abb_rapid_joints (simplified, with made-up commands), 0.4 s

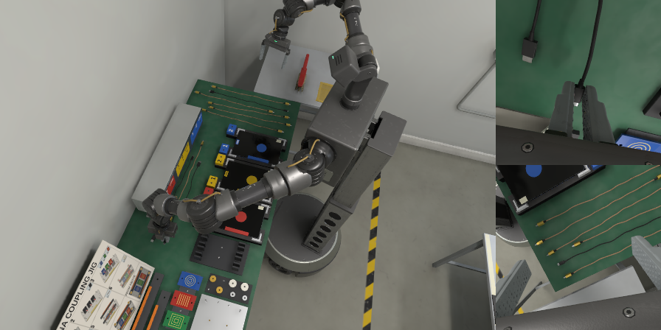R joints 124 52 -119 113 -62 28 -116, 481 -293 363, 0 34 -94, 100 0 0, 110. L joints 77 56 -109 61 -64 -1 -154, 488 622 65, -5 16 -99, -95 -32 -1, 11. Torso joints 837. Base. Camera 10 875 1475, 22 -46 -86, -87 -50 5
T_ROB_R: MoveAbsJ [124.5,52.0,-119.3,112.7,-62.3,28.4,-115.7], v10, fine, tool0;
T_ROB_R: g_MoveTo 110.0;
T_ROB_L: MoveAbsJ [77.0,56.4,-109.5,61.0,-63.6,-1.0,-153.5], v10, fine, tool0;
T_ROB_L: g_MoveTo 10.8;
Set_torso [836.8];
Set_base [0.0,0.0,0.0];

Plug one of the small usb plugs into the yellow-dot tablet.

T_ROB_R: MoveAbsJ [124.4,51.9,-119.3,112.6,-62.3,28.4,-115.7], v10, fine, tool0;
T_ROB_L: MoveAbsJ [86.5,55.6,-108.6,80.2,-75.4,-2.1,-114.9], v300, fine, tool0;
T_ROB_L: g_MoveTo 0.3;
